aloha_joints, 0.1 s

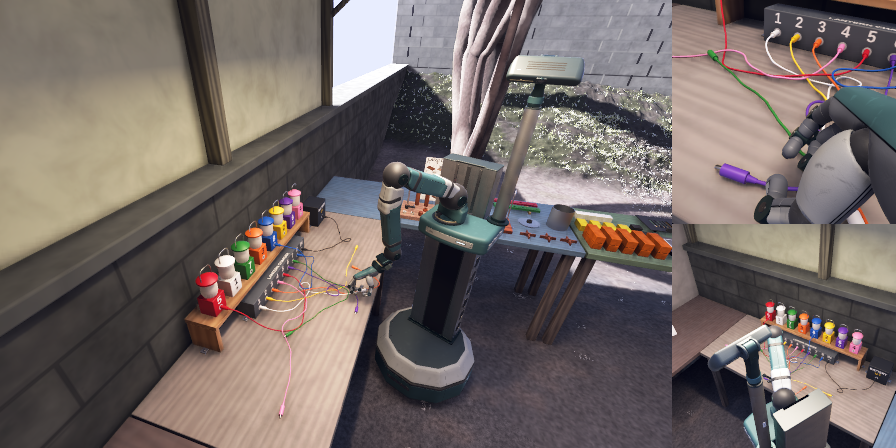R joints 24 59 132 -61 50, 488 -149 800, 52 28 -81, 48 -88 0, 10, tips 18 29 106, 18 65 108, 6 44 74. Torso joints 688. Base. Camera 1326 435 1752, -65 -56 -51, -66 75 2
[0.413, 1.028, 2.301, -1.058, 0.871, 0.11, 0.018, 0.029, 0.106, 0.018, 0.065, 0.108, 0.006, 0.044, 0.074, 0.688, 0.000, 0.000, 0.000]

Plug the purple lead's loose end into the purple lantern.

[0.404, 1.037, 2.283, -1.048, 0.872, 0.11, 0.018, 0.029, 0.106, 0.018, 0.065, 0.108, 0.006, 0.044, 0.074, 0.688, 0.000, 0.000, 0.000]
